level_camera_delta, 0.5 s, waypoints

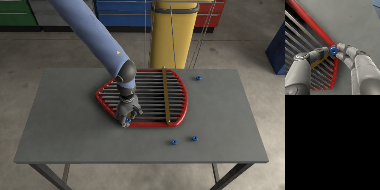R -58 961 549, 0 100 0, -71 0 -70, 24, tips 0 -24 176, 15 22 178, -15 22 178. Base. Camera 1881, 1 81 59, 100 -1 0

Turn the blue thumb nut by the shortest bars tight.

R500499500500502500492t500504500i500494500m500497500 B500500500
